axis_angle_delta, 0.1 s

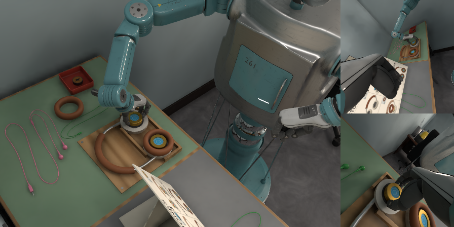R 457 -259 42, 0 0 -100, -100 2 0, 48, tips 14 15 124, 22 79 125, 4 78 125. L 386 202 308, 0 0 -100, -57 82 0, 0, tips 21 -44 80, 18 -45 123, 6 -44 75. Base. Camera 1004 286 969, -53 -38 -75, -67 73 10

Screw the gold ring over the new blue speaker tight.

right position: 0.0 0.0 0.0; rotation: 0.01 -0.03 -1.00 17.6; gripper: 3.3; thumb: 0.3 3.2 -0.8; index: -0.1 -2.3 -0.5; middle: 0.1 -1.4 -0.4
left position: 0.0 0.0 0.0; thumb: 0.0 -0.1 0.1; index: -0.1 -0.2 0.0; middle: 0.0 0.0 0.0
base: 0.0 0.0 0.0
